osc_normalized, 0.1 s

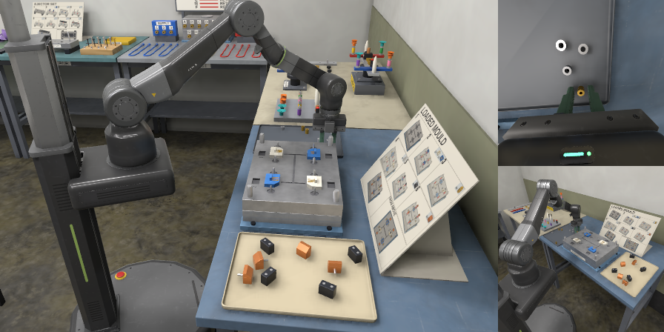R 722 -22 23, -1 0 -100, 92 -40 0, 26. Base. Camera 104 -1207 687, 23 84 -49, 96 -28 -2

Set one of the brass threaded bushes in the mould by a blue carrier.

[0.000, 0.000, 0.000, 0.000, 0.000, 0.000, 1.00, 0.000, 0.000, 0.000]
